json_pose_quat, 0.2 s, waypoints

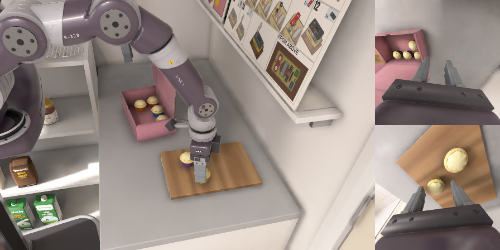R 518 -310 53, 6 -5 -100, 57 82 -1, 65. L 455 218 156, 11 -21 -97, 30 94 -17, 39. Base. Camera 223 -825 683, 33 71 -63, 92 -40 4
{"right": {"position": [0.518, -0.310, 0.053], "rotation": [0.034, 0.299, 0.954, -0.014], "gripper": 0.065}, "left": {"position": [0.455, 0.218, 0.156], "rotation": [0.069, 0.148, 0.982, -0.099], "gripper": 0.039}, "base": [0.000, 0.000, 0.000]}

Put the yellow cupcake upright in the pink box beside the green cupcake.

{"right": {"position": [0.518, -0.310, 0.038], "gripper": 0.062}}
